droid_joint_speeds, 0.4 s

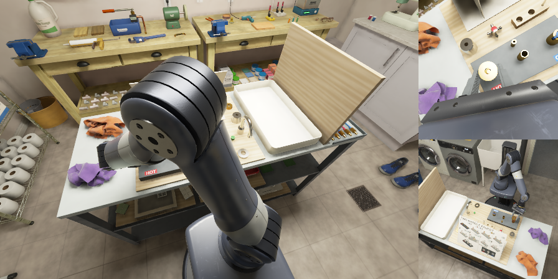R joints -49 31 100 -48 44 99, 445 264 120, 55 -16 -82, -27 -96 0, 40. Torso joints 523. Base. Head -17 52. Camera 13 132 682, 59 -18 -78, -30 -96 0

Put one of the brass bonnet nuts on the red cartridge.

[0.00, 0.14, 0.04, -0.16, -0.12, 0.21, 0.68, 0.000, 0.000, 0.000, 0.000, 0.00, 0.00]
